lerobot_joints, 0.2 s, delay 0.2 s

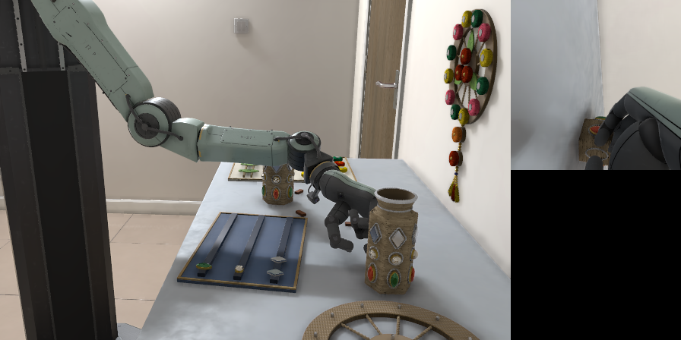R joints -48 30 58 -61 -54 12, 679 396 34, 58 -55 -60, 73 67 10, 6, tips 22 38 129, 24 75 131, 8 52 90, -14 48 79. Torso joints 644. Camera 1261 -188 431, -82 50 -29, 52 85 1
{"j1.pos": -48.5, "j2.pos": 29.9, "j3.pos": 57.9, "j4.pos": -60.8, "j5.pos": -53.7, "j6.pos": 12.4, "grip.pos": 5, "thumb_x.pos": 22.0, "thumb_y.pos": 38.0, "thumb_z.pos": 128.7, "index_x.pos": 23.8, "index_y.pos": 74.5, "index_z.pos": 130.8, "middle_x.pos": 8.2, "middle_y.pos": 52.0, "middle_z.pos": 89.6, "ring_x.pos": -13.7, "ring_y.pos": 48.3, "ring_z.pos": 79.4, "t1.pos": 643.7}

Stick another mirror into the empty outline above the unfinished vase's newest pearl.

{"j1.pos": -46.8, "j2.pos": 25.2, "j3.pos": 71.3, "j4.pos": -49.5, "j5.pos": -62.2, "j6.pos": 15.7, "grip.pos": 5, "thumb_x.pos": 22.1, "thumb_y.pos": 38.4, "thumb_z.pos": 128.8, "index_x.pos": 23.8, "index_y.pos": 74.5, "index_z.pos": 130.7, "middle_x.pos": 8.2, "middle_y.pos": 52.1, "middle_z.pos": 89.9, "ring_x.pos": -13.7, "ring_y.pos": 48.5, "ring_z.pos": 78.8, "t1.pos": 643.7}
